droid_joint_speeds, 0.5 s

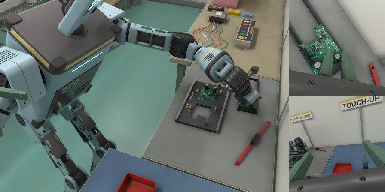R joints 34 54 72 137 -76 81 7, 331 -412 1207, 90 44 -7, 44 -90 -1, 110. L joints 111 26 -78 57 -142 90 88, 734 360 890, 34 55 -76, 85 -52 1, 16. Torso joints 360. Camera 835 -645 1624, -42 66 -62, 84 54 1

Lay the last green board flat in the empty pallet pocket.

[0.00, 0.00, 0.00, 0.00, 0.00, 0.00, 0.00, 0.00, 0.02, 0.15, 0.01, 0.27, 0.04, -0.02, -0.12, 0.92, 0.000]
